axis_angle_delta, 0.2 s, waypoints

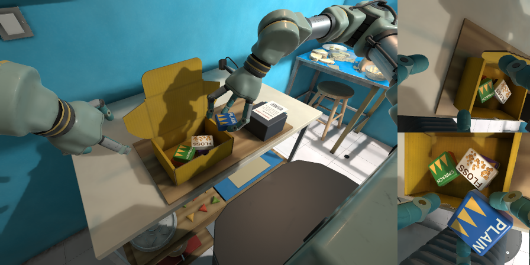R 429 -73 173, 22 40 -89, -37 -81 -46, 62, tips 0 -38 146, 34 20 147, -34 20 147. L 492 221 208, 47 -33 -82, 67 -47 57, 86, tips 0 51 147, 44 -25 147, -44 -25 147. Base. Camera 110 213 503, 62 -40 -67, -56 -83 -3

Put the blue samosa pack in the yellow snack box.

right position: 1.9 5.2 -0.3; rotation: 0.18 -0.13 -0.97 10.8; gripper: 4.7; thumb: 0.0 0.0 0.0; index: -0.7 -0.2 -0.2; middle: 0.7 -0.2 -0.1
left position: 0.0 0.0 0.0; rotation: -0.96 -0.05 -0.26 0.1; gripper: 8.6; thumb: 0.0 0.0 0.0; index: 0.0 0.0 0.0; middle: 0.0 0.0 0.0
base: 0.0 0.0 0.0
